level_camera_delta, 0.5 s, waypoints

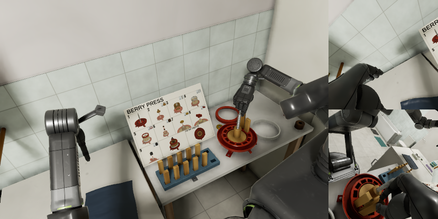R 306 722 828, -7 100 -3, -57 -7 -82, 0, tips 16 36 124, 16 57 126, 6 45 62, -10 43 56, -22 42 51. L -339 545 515, 0 100 0, 54 0 -84, 96, tips 15 12 123, 21 -106 124, 4 -106 125, -13 -107 122, -28 -104 102. Base. Camera 883, -7 62 78, 99 10 0

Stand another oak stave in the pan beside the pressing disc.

R500508500499500501501t500514495i503484494m500500501r500500500l500500500 L499500500 B500500500
